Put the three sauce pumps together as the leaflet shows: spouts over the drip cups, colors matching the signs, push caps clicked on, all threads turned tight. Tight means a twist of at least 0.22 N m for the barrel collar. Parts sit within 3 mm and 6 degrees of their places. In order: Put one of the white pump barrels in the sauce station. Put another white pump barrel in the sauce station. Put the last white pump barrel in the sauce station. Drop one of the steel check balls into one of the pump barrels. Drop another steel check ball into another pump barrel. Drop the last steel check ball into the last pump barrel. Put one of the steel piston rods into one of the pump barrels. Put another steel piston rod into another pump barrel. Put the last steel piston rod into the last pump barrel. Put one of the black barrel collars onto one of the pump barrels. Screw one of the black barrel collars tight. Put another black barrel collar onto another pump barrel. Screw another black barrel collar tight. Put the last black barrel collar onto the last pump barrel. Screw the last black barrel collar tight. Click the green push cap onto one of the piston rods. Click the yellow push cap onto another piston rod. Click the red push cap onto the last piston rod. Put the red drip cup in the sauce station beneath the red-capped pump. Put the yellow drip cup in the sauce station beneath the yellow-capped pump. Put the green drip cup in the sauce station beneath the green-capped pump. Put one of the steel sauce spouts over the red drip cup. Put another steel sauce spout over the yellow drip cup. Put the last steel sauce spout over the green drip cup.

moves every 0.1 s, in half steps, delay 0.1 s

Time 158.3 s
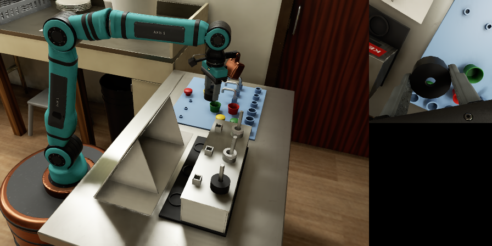C535 R532643497497600499449499586053

R513442372498424499500
R514444371500424500500
R514446370500424500500
R515446371502426499500
R517446371502426499500
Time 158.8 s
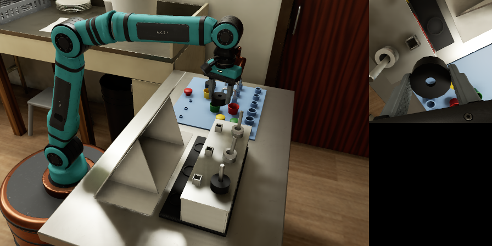C535 R536631470499600499411500546053

R516448372500426500500
R516450370500426500500
R516456372500426500500
R516466374500426500500
R516480380500430500500
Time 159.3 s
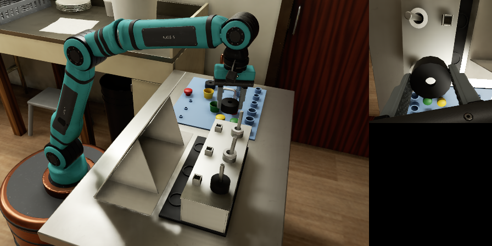C535 R540620439500600500401500488053

R512500405500444500500
R507514436500462500500
R504516470500480500500
R500508489
hold
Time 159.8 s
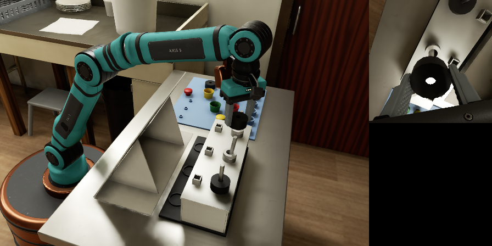C535 R542622426500600501408500461053

hold
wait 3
R500496504
R500496506
hold
hold
